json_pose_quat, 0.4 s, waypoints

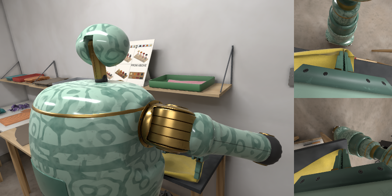R 353 -168 34, -43 1 -90, -90 -12 43, 2. L 309 25 42, -43 1 -90, 0 100 2, 2. Base. Camera -308 -470 613, 74 61 -28, 61 -79 -9
{"right": {"position": [0.353, -0.168, 0.034], "rotation": [0.143, 0.728, -0.649, -0.170], "gripper": 0.002}, "left": {"position": [0.309, 0.025, 0.042], "rotation": [0.222, 0.002, -0.975, -0.007], "gripper": 0.002}, "base": [0.000, 0.000, 0.000]}

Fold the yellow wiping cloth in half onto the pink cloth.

{"right": {"position": [0.346, -0.170, 0.026], "rotation": [0.161, 0.728, -0.640, -0.188], "gripper": 0.000}, "left": {"position": [0.296, 0.027, 0.029], "rotation": [0.248, 0.002, -0.969, -0.007], "gripper": 0.000}}
